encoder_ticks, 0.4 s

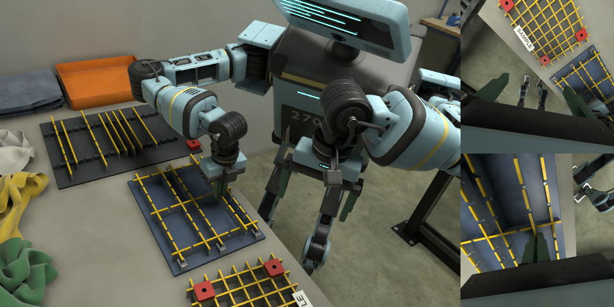R joints 112 46 -86 124 84 -92 22, 417 -182 56, 0 -1 -100, -82 57 -1, 3. L joints 133 16 -78 78 99 -107 65, 540 59 257, 0 0 -100, 0 -100 0, 110. Torso joints 364. Base. Camera 1065 76 730, -74 -28 -61, -42 90 10
3318,2575,1068,3458,3000,1000,2300,3,3556,2225,1156,2941,3176,833,2793,110,364,0,0,2048

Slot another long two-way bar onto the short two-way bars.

3294,2573,1055,3451,2970,1015,2297,0,3556,2225,1156,2941,3176,833,2793,110,364,0,0,2048
